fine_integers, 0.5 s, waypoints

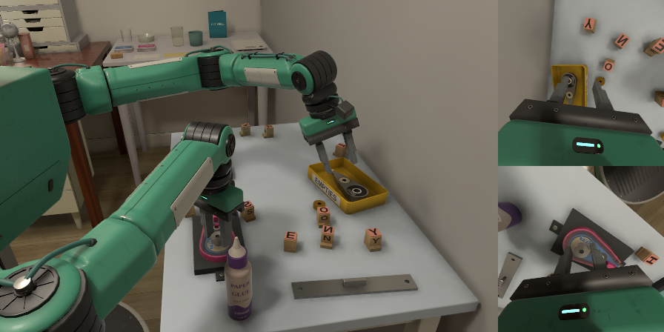R 522 60 51, 1 0 -100, -91 42 0, 36. L 747 258 134, 34 -2 -94, -87 -39 -31, 48. Base. Camera 734 -500 560, -21 84 -51, 97 24 -2
52154,6027,5110,-16842,26443,-17,3583,74746,25808,13354,-24401,16255,-4473,4848,0,0,0

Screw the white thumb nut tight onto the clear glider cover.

52193,5997,5118,-13819,28175,-19,0,74747,25814,13350,-24402,16255,-4473,4848,1,6,2
